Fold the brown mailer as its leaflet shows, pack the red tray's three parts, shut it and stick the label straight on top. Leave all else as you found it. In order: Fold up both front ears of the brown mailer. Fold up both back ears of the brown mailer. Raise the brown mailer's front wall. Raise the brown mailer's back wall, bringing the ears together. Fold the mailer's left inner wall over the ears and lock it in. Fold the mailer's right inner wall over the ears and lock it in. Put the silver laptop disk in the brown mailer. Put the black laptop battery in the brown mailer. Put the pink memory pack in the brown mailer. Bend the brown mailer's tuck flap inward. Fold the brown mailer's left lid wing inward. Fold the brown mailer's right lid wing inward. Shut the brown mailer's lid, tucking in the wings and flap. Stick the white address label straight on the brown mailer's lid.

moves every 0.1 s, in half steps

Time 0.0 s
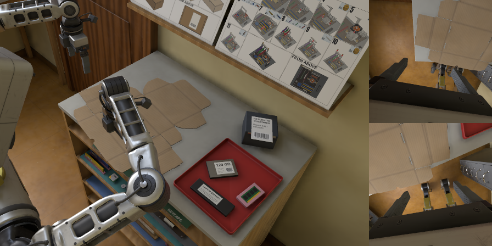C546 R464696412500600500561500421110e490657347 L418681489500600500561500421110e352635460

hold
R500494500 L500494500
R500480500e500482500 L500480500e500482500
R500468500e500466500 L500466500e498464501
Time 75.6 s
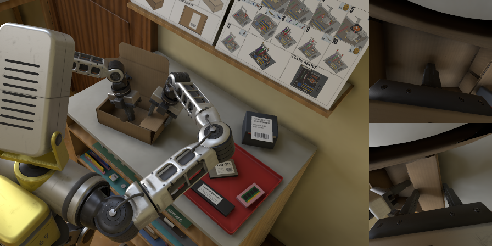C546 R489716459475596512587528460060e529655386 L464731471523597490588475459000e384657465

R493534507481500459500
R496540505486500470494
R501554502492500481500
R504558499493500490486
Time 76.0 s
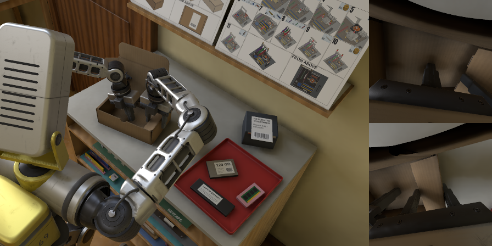C546 R488724459498600502591503458054e518654395 L464731471523597490588475459000e384657465

R509542499497500495500
R507528500499500498483
R512514496e505498497
R509506496498498501500
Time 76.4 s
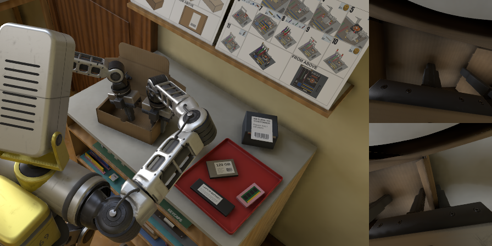C546 R490729458501600501590500457028e519655395 L464731471523597490588475459000e384657465

R512496496
R515486494498500501490
R514484495498500501490
R504484499500498500490
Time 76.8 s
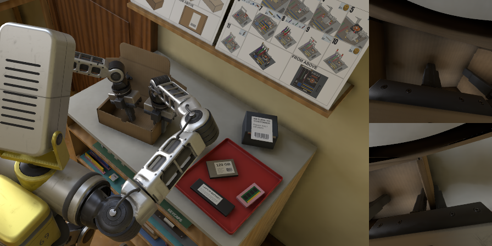C546 R492729457500600500590500457019e520655394 L465731470524597490588474459000e384657465

hold
R500488503500498500495
hold
hold
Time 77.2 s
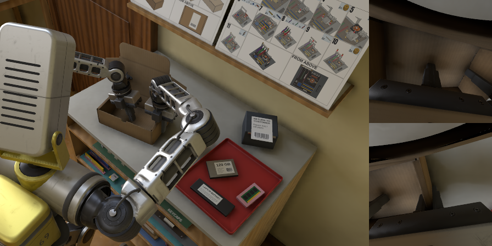C546 R493729457500600500591500457010e520655394 L465731470524597490588474459000e384657465

hold
R498492504
R496508505
R496524505
